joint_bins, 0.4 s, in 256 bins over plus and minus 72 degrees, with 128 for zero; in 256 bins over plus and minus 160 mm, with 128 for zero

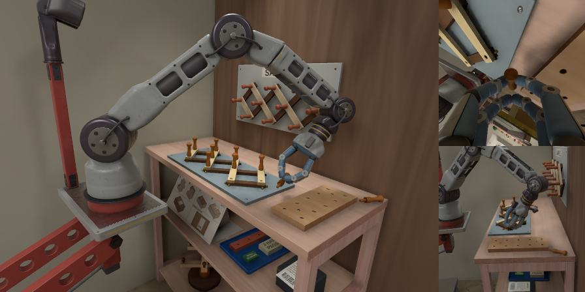R joints 40 46 80 -7 91 35, 666 -353 78, -54 29 -79, 17 -88 -44, 7, tips 18 -12 146, 18 12 146, -18 6 144, -18 -7 144. Torso joints 375. Base. Camera 18 -700 371, 69 67 -28, 70 -71 2

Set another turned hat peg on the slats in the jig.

135 112 154 152 111 72 0 128 131 126 128 124 126 128 124 125 128 133 126 128 128 128 128
